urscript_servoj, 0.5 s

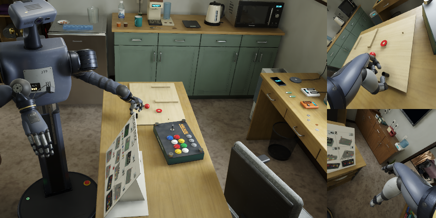R joints 86 29 -70 116 59 -94 65, 500 -34 352, 0 0 -100, 97 26 0, 96, tips 15 -12 123, 21 106 124, 4 106 125, -13 107 122, -28 104 102. L joints -58 -3 50 130 2 -77 83, 1 526 42, 0 0 -100, 42 -91 0, 13, tips 17 -27 106, 17 -67 107, 6 -43 74, -10 -40 66, -21 -39 59. Torso joints 768. Base. Camera 1470 -32 1130, -74 38 -55, 41 91 7
servoj([1.4924, 0.5101, -1.2249, 2.0299, 1.0326, -1.6330, 1.1399]) # right
rq_move(0) # right
set_thumb([0.015, -0.012, 0.123]) # right
set_index([0.021, 0.106, 0.124]) # right
set_middle([0.004, 0.106, 0.125]) # right
set_ring([-0.013, 0.107, 0.122]) # right
set_little([-0.028, 0.104, 0.102]) # right
servoj([-1.0131, -0.0498, 0.8679, 2.2676, 0.0423, -1.3466, 1.4400]) # left
rq_move(220) # left
set_thumb([0.017, -0.027, 0.106]) # left
set_index([0.017, -0.067, 0.107]) # left
set_middle([0.006, -0.043, 0.074]) # left
set_ring([-0.010, -0.040, 0.066]) # left
set_little([-0.021, -0.039, 0.059]) # left
set_torso([0.768])
set_base([0.000, 0.000, 0.0000])

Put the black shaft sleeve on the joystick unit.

servoj([1.4911, 0.5120, -1.2251, 2.0307, 1.0318, -1.6313, 1.1393]) # right
servoj([-1.0350, -0.0127, 0.8008, 2.2190, 0.0145, -1.3080, 1.5181]) # left
rq_move(237) # left
set_thumb([0.017, -0.031, 0.107]) # left
set_index([0.018, -0.061, 0.108]) # left
set_little([-0.021, -0.039, 0.060]) # left
set_base([0.000, 0.000, 0.0002])
